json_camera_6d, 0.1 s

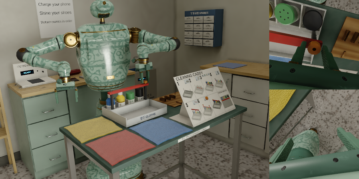R -431 72 1631, 7 99 11, -99 8 -7, 110. L 69 -60 1716, 7 96 27, 79 -22 57, 39. Base. Camera 610, -5 -96 -27
{"right": {"position": [-0.431, 0.072, 1.631], "rotation": [0.080, 0.107, -0.991, -0.995, 0.075, -0.072], "gripper": 0.110}, "left": {"position": [0.069, -0.060, 1.716], "rotation": [-0.603, -0.174, 0.778, 0.794, -0.221, 0.566], "gripper": 0.039}, "base": [0.000, 0.000, 0.000]}

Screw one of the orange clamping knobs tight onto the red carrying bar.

{"right": {"position": [-0.431, 0.072, 1.631], "rotation": [0.080, 0.107, -0.991, -0.995, 0.076, -0.072], "gripper": 0.110}, "left": {"position": [0.069, -0.059, 1.716], "rotation": [-0.603, -0.174, 0.778, 0.794, -0.221, 0.566], "gripper": 0.033}, "base": [0.000, 0.000, 0.000]}
